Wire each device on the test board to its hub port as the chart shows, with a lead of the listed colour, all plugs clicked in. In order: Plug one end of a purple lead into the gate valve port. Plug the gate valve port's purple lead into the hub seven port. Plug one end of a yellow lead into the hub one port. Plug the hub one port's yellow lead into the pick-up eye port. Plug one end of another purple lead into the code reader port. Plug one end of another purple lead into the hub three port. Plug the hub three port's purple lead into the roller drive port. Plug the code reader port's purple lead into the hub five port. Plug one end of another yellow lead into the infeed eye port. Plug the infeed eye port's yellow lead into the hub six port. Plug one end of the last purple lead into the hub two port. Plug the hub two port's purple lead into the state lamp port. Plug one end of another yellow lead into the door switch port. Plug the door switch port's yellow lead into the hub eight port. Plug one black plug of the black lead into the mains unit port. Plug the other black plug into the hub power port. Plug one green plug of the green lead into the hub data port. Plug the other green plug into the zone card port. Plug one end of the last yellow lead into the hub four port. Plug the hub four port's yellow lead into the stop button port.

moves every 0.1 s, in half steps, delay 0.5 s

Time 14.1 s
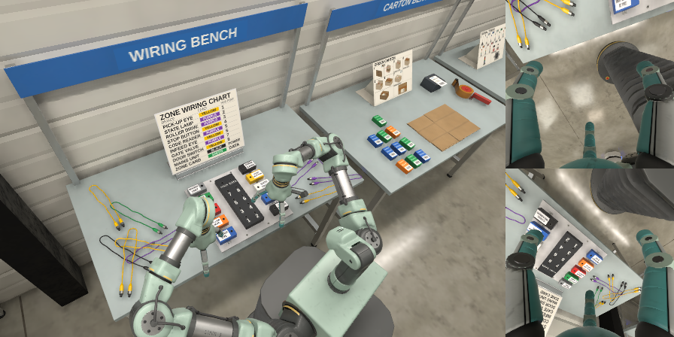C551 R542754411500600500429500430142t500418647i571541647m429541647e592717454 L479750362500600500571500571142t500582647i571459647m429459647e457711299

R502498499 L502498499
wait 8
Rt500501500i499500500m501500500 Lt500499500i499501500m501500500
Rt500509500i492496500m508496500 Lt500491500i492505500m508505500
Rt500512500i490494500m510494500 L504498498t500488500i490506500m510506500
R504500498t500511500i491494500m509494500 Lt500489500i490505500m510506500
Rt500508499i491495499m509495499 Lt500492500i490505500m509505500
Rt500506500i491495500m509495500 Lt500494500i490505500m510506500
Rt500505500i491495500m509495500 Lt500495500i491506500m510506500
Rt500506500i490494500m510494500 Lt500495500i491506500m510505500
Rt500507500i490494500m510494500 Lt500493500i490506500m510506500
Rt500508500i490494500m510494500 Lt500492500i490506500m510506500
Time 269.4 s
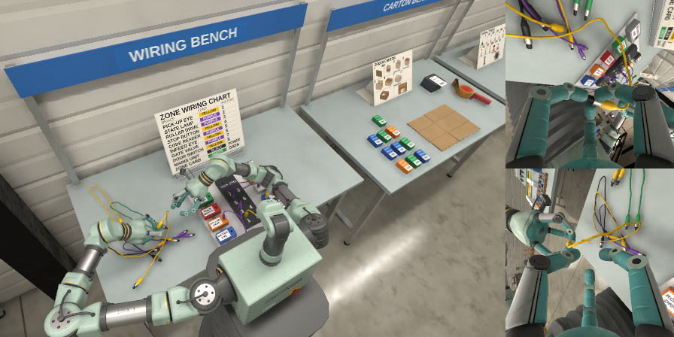C551 R446778416433559455553580526033t500475646i522512646m479512646e542781460 L432792401555574539474471592013t500517631i511495631m487494631e395742308

L503498501t499490493i497502499
hold
hold
Lt499491494i498502499m509510491
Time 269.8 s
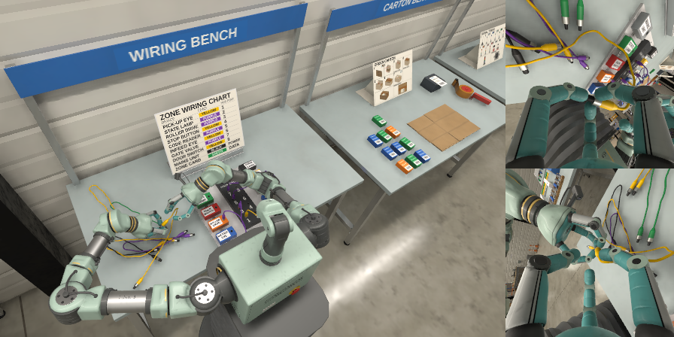C551 R443779414430554453546584529033t500475646i522512646m479512646e541785458 L433797406554577535486468594013t500517631i511495631m487494631e394743316

Lt500493496i500501500m508508493
Lt500492495
hold
L502496499
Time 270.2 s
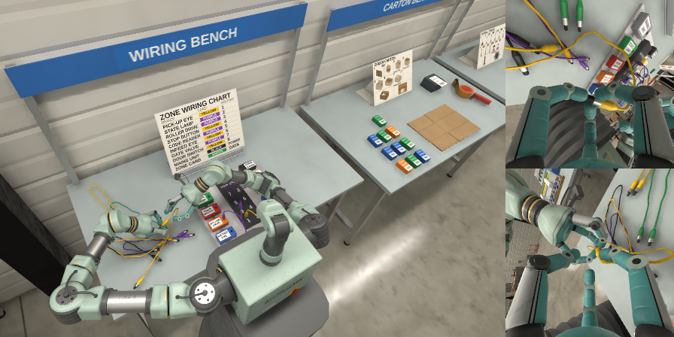C551 R443779414430554453546584529033t500475646i522512646m479512646e541785458 L433798406554577535486468593013t500517631i511495631m487494631e394743316

R506496500
hold
hold
hold
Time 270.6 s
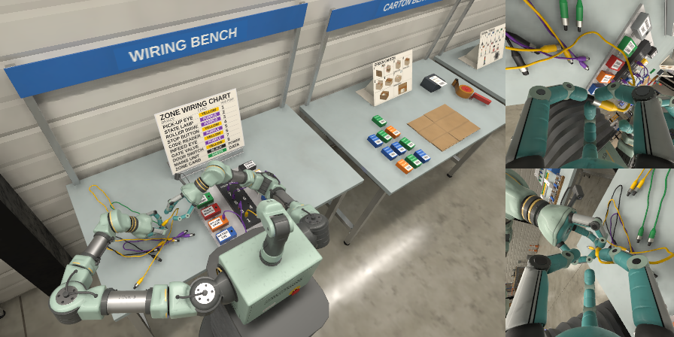C551 R443779414430554453546584529033t500475646i522512646m479512646e541785458 L433798406554577535486467593013t500516631i512494632m487493631e394743316

hold
hold
hold
R499500498
R496504495501500497500
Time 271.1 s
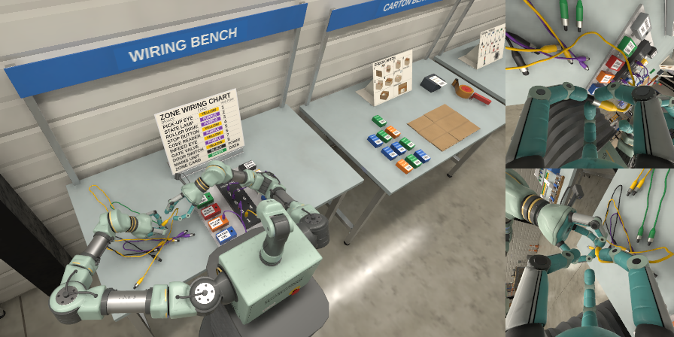C551 R443779414430554453546584529033t500475646i522512646m479512646e541785458 L433797406554577535486468593013t500516631i512494632m487493631e394743316

R486516488506500493500
R477526481509500490500
R474536478510500487500
R474540478510500487500
R480538482
R486534488e482514484 Li498501499m507509493
R494528492
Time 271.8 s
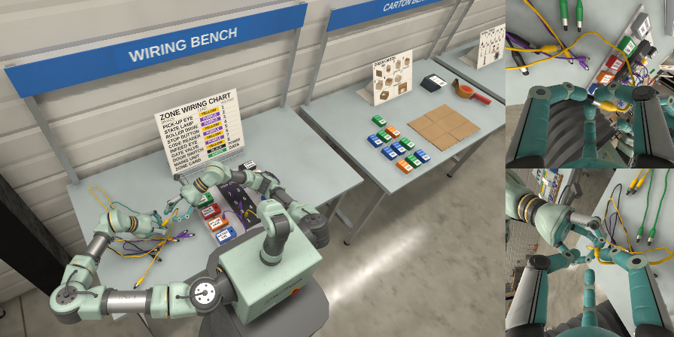C551 R442781413432557454548582531033t500475646i522512646m479512646e539784457 L433797406554577535486468593013t500516631i512494632m487493631e394743316

R498520496
hold
hold
hold
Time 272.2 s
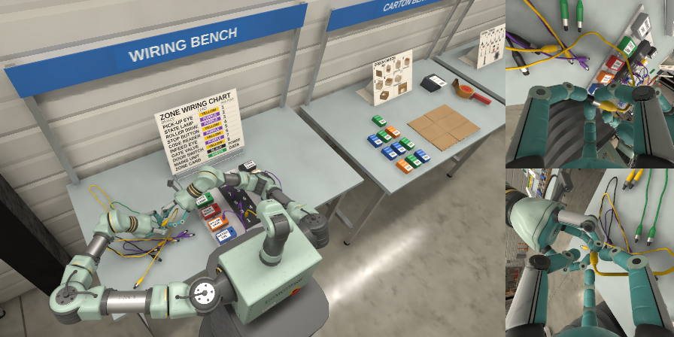C551 R438787410435562456552578534033t500475646i522512646m479512646e536783456 L433798406554577535486468593013t500516631i512494632m487493631e394743316

Rt500504500i497499500m503499500
Rt500505500i496498500m504498500
Rt500505500 L502498499
Rt500505500i496498500m504498500
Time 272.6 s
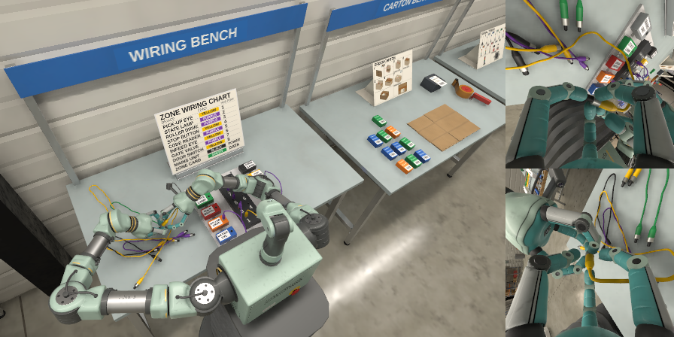C551 R437791410435562456552578534033t500475646i522512646m479512646e535786454 L433797406554577535486468593013t500516631i512494632m487493631e394743316

Rt500505500i496498500m504498500
Rt500505500i496498500m504498500
Rt500505500i496498500m504498500
Rt500505500i496498500m504498500
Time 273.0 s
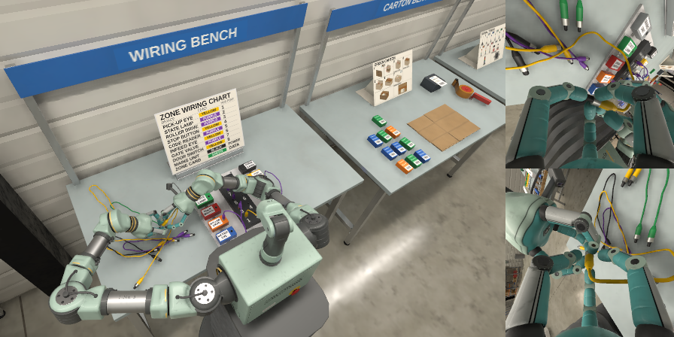C551 R437791410435562456552578534026t500480646i519511646m482511646e535786454 L433797406554577535486467593013t500516631i512494632m487493631e394743316

Rt500503500i496498500m504498500 L504496498
Rt500499500i496497500m504497500
Rt500502499i499499499m501499499
Rt500509496i492495495m508495495
